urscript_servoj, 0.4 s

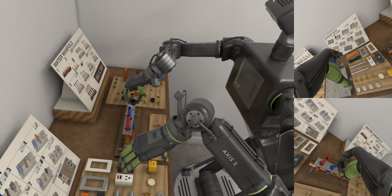R joints 79 17 -70 97 41 -104 79, 540 -38 1046, 2 -1 -100, 97 -24 2, 20, tips 15 29 124, 24 64 125, 6 64 125, -10 43 56, -22 42 51. L joints 74 59 -50 107 64 -90 39, 519 300 1112, 0 0 -100, -100 0 0, 96, tips 15 12 123, 21 -106 124, 4 -106 125, -13 -107 122, -28 -104 102. Torso joints 450. Base. Camera 584 650 1635, -11 -76 -64, -99 8 8
servoj([1.3771, 0.3043, -1.2233, 1.7000, 0.7229, -1.8143, 1.3837]) # right
rq_move(201) # right
set_thumb([0.015, 0.029, 0.124]) # right
set_index([0.024, 0.064, 0.125]) # right
set_middle([0.006, 0.064, 0.125]) # right
set_ring([-0.010, 0.043, 0.056]) # right
set_little([-0.022, 0.042, 0.051]) # right
servoj([1.2976, 1.0241, -0.8666, 1.8644, 1.1226, -1.5714, 0.6760]) # left
rq_move(0) # left
set_thumb([0.015, 0.012, 0.123]) # left
set_index([0.021, -0.106, 0.124]) # left
set_middle([0.004, -0.106, 0.125]) # left
set_ring([-0.013, -0.107, 0.122]) # left
set_little([-0.028, -0.104, 0.102]) # left
set_torso([0.450])
set_base([0.000, 0.000, 0.0000])

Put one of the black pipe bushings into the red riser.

servoj([1.4103, 0.1786, -1.2594, 1.5332, 0.7165, -1.6955, 1.3028]) # right
rq_move(240) # right
set_thumb([0.016, 0.041, 0.121]) # right
set_index([0.023, 0.056, 0.123]) # right
set_middle([0.006, 0.059, 0.123]) # right
set_ring([-0.011, 0.043, 0.055]) # right
set_little([-0.021, 0.041, 0.051]) # right
servoj([1.2966, 1.0230, -0.8676, 1.8671, 1.1210, -1.5714, 0.6793]) # left
set_torso([0.451])
set_base([0.000, 0.000, 0.0001])
